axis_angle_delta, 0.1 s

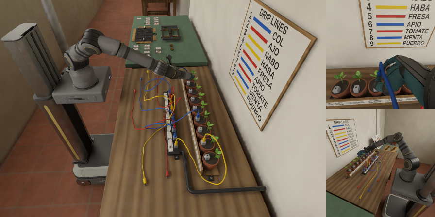R 657 -68 1011, 29 64 -71, 91 -40 1, 2, tips 15 28 90, 17 49 92, 5 38 53. Base. Camera 471 -923 1613, 4 71 -70, 100 -6 0

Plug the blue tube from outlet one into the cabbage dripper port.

position: 3.0 1.3 -4.7; rotation: 0.34 -0.71 -0.62 1.2; gripper: 0.0; thumb: 0.3 1.1 -0.5; index: 0.0 -1.2 -0.7; middle: 0.0 0.0 0.0
